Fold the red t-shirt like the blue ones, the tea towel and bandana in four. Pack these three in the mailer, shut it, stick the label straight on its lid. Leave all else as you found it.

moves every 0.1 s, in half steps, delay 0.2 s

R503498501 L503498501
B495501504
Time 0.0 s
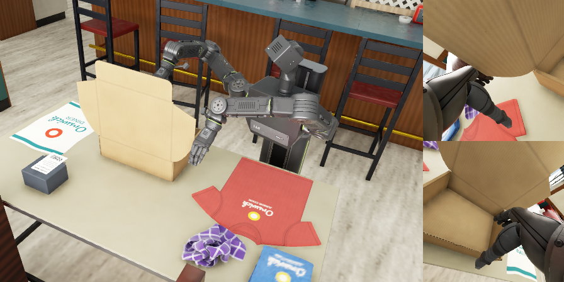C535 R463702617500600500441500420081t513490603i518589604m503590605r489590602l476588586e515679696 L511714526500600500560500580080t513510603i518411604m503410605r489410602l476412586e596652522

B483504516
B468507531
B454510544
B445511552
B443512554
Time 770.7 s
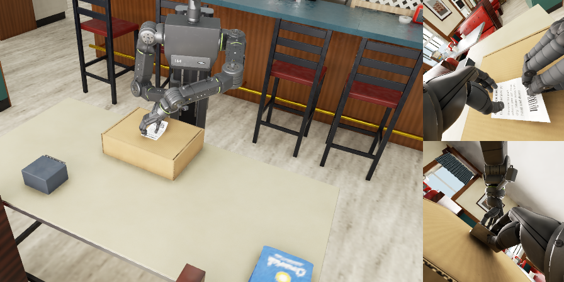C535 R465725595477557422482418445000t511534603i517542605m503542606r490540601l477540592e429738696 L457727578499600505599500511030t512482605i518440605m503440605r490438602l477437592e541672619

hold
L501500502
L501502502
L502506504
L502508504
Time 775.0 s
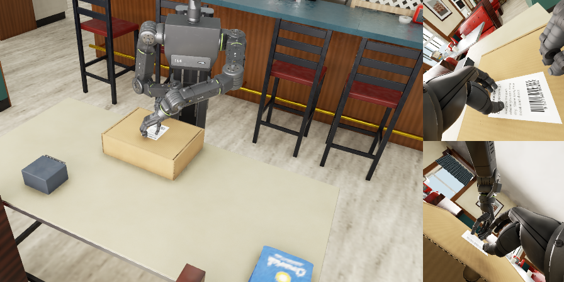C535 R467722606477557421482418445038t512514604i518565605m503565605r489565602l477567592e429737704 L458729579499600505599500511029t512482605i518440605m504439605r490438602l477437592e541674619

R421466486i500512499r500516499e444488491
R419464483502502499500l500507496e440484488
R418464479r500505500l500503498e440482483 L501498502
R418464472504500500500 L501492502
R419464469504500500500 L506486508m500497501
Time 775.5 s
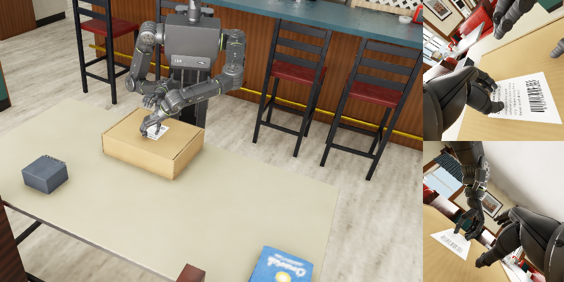C535 R454716604477558422482418445081t513490603i518589604m503589605r490588602l476586587e419735703 L458729579499600505599500511030t512482605i518440605m503439605r490438602l477437592e541674619

R420464467504500500500 L514482518
R422466466504500500500 L521486528m501502500
R423468463504500500500e436468467 L527494531m501503499e541486497
R421470464504500500500e434464468 L523504528
R418472463504500500500e435460473 L516512519
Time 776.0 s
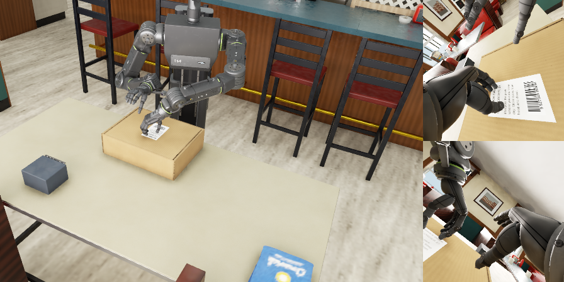C535 R437710597478560424482420442081t513490603i518589604m503589605r490590602l477585587e406730698 L459727580499600505599500511031t512482605i518440605m503436606r490438602l477437592e544672619

R417474466504500498500e435456479 L508514512
R417474466505500497500e437452483 L505512504
R418478467506500499500e439450486 L504508503
R417478468506500499500e443448489
R417480468506500499500e446448491
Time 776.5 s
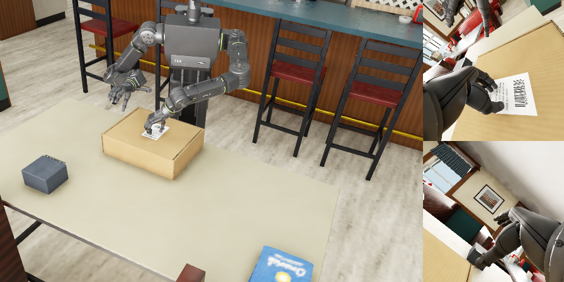C535 R421704589479563426481423440081t513490603i518589604m503589605r490590602l477586587e393722694 L462729584499600505599500511030t512482605i518440605m504439605r490438602l477437592e548671619

R415480469506500499500e447446493 Lm499501501
R414482472506500499500e452446498 L501498502
R413484475506500499500e453444501 L501492502
R411486480506500499500 L502486508
R411486485508500498500 L500484522
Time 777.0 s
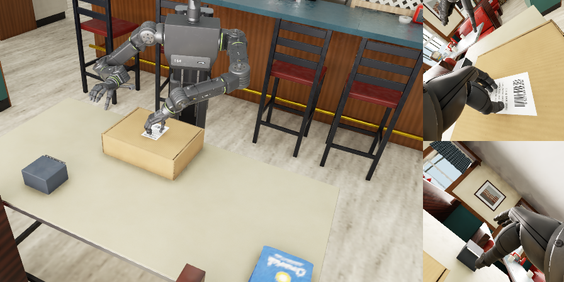C535 R402701582480567429481426435081t513490603i518589604m503589605r490590602l477586587e380709693 L462729584499600505599500511030t512482605i518440605m503439605r490438602l477437592e548671619

R409488493 L498486537
R409488497506500499500 L496494545
R408490500506500499500 L498502539
R409490502506500499500 L499510525
R412492504506500499500 L500514513
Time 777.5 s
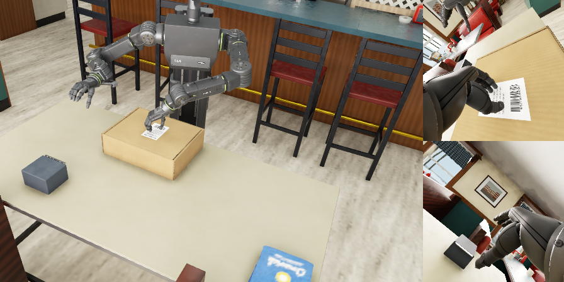C535 R384699579481571432480430432081t513490603i518589604m503589605r490590602l477587586e373699696 L461727589499600505599500511029t512482605i518440605m503440606r490438602l477437592e551669619

R419492508 L501514506
R435494509504500500500
R454496510e488470511 Lm501499500
R472496507 L504504503
R487498505
